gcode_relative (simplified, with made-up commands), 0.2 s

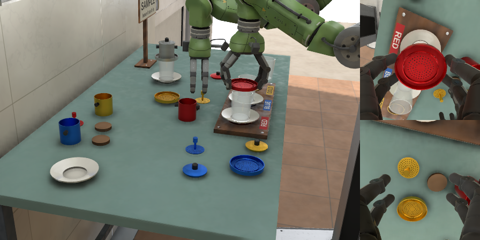R 456 -140 73, 0 0 -100, 0 100 0, 91, tips 19 -54 147, 18 53 146, -18 53 146, -18 -53 146. L 333 8 130, 0 0 -100, 99 12 0, 72, tips 18 45 147, 18 -42 147, -18 -42 147, -18 44 146. Base. Camera 502 1207 557, 1 -91 -42, -100 -2 2

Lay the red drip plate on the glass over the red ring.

T1 G91 G1 X0.0 Y0.0 Z0.0 A0.0 B0.0 C0.0 S91.4
T2 G91 G1 X-1.1 Y0.5 Z-6.5 A0.0 B0.0 C0.0 S56.7
